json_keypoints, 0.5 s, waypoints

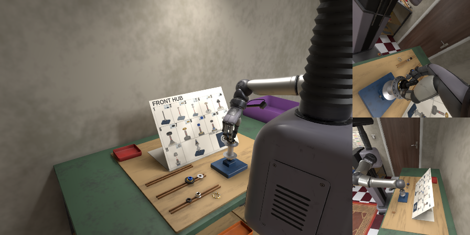R 396 -358 154, 0 -1 -100, -5 100 -1, 26, tips 14 20 104, 20 59 105, 6 58 105, -8 33 54. Base. Camera -15 343 549, 67 -65 -37, -70 -72 -1
{"arm": {"points": [396.0, -356.4, 273.9, 397.1, -380.8, 154.2, 394.7, -335.3, 153.6], "thumb": [13.6, 20.5, 104.2], "index": [20.1, 59.2, 105.0], "middle": [5.5, 58.2, 104.9], "ring": [-8.3, 33.5, 54.2]}, "base": [0.0, 0.0, 0.000]}

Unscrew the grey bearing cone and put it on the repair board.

{"arm": {"points": [397.3, -355.3, 273.7, 375.4, -365.2, 153.9, 417.4, -345.9, 153.5], "thumb": [13.0, 20.0, 104.2], "index": [20.1, 59.1, 105.1], "middle": [5.5, 57.8, 104.1], "ring": [-8.4, 33.6, 54.7]}, "base": [0.1, -0.1, 0.000]}
